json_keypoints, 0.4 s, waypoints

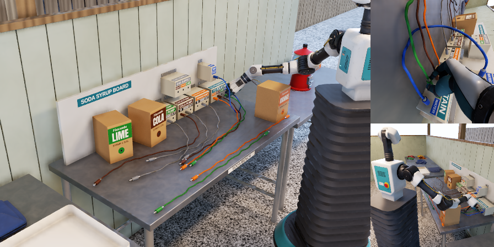R 466 -629 61, 41 -54 -74, 72 69 -10, 3, tips 15 34 124, 17 59 126, 7 45 62, -10 43 56, -22 42 51. Base. Camera 1019 1746 1053, -10 -89 -44, -99 11 1
{"arm": {"points": [417.0, -564.6, 149.5, 457.9, -636.8, 62.1, 474.3, -621.0, 59.7], "thumb": [15.3, 34.2, 124.4], "index": [16.8, 59.4, 126.0], "middle": [6.7, 44.9, 62.1], "ring": [-9.8, 43.1, 55.8], "little": [-22.0, 42.1, 50.6]}, "base": [0.0, 0.0, 0.000]}

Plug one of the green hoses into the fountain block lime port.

{"arm": {"points": [424.9, -574.4, 155.3, 463.8, -640.4, 62.4, 477.8, -626.2, 60.4], "thumb": [16.1, 49.2, 119.4], "index": [18.7, 43.6, 120.0], "middle": [6.6, 44.8, 62.9], "ring": [-9.9, 43.3, 55.6], "little": [-21.6, 42.1, 50.5]}, "base": [-0.4, -0.5, 0.000]}
